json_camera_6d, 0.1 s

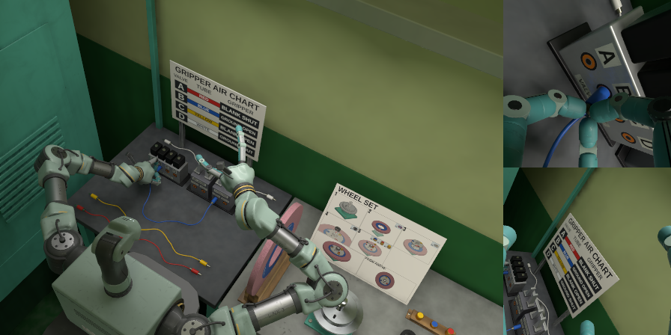R -70 -47 1394, -31 -71 64, 95 -27 16, 142, tips 0 -82 147, 71 41 147, -71 41 147. L -398 16 2003, 27 -5 96, 38 -91 -16, 8, tips 0 12 130, 11 -4 133, -11 -5 133. Base. Camera 1637, 9 -63 -77
{"right": {"position": [-0.070, -0.047, 1.394], "rotation": [-0.054, -0.657, -0.752, 0.950, -0.265, 0.164], "gripper": 0.142, "thumb": [0.000, -0.082, 0.147], "index": [0.071, 0.041, 0.147], "middle": [-0.071, 0.041, 0.147]}, "left": {"position": [-0.398, 0.016, 2.003], "rotation": [-0.884, -0.409, 0.227, 0.381, -0.911, -0.157], "gripper": 0.008, "thumb": [0.000, 0.012, 0.130], "index": [0.011, -0.004, 0.133], "middle": [-0.011, -0.005, 0.133]}, "base": [0.000, 0.000, 0.000]}

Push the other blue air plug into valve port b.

{"right": {"position": [-0.070, -0.047, 1.394], "rotation": [-0.053, -0.658, -0.751, 0.950, -0.265, 0.165], "gripper": 0.142, "thumb": [0.000, -0.082, 0.147], "index": [0.071, 0.041, 0.147], "middle": [-0.071, 0.041, 0.147]}, "left": {"position": [-0.399, 0.013, 1.993], "rotation": [-0.884, -0.409, 0.227, 0.381, -0.911, -0.157], "gripper": 0.020, "thumb": [0.000, 0.019, 0.131], "index": [0.018, -0.009, 0.133], "middle": [-0.018, -0.009, 0.133]}, "base": [0.000, 0.000, 0.000]}
